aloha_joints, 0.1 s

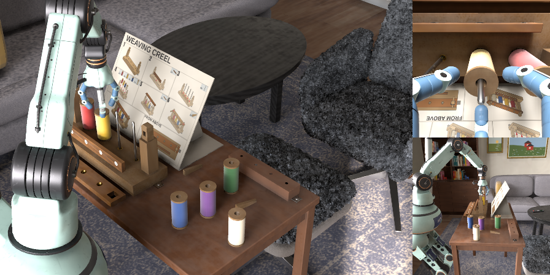R joints -45 36 89 -7 49 -12, 376 395 155, -1 1 -100, 48 88 1, 58, tips 0 -37 147, 32 19 146, -32 19 146. Torso joints 268. Base. Camera -518 -1058 1229, 55 60 -58, 74 -68 0
[-0.784, 0.632, 1.556, -0.120, 0.850, -0.209, 0.41, 0.000, -0.037, 0.147, 0.032, 0.019, 0.146, -0.032, 0.019, 0.146, 0.268, 0.000, 0.000, 0.000]

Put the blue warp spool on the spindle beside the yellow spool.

[-0.792, 0.554, 1.560, -0.113, 0.930, -0.216, 0.41, 0.000, -0.037, 0.147, 0.032, 0.019, 0.146, -0.032, 0.019, 0.146, 0.268, 0.000, 0.000, 0.000]
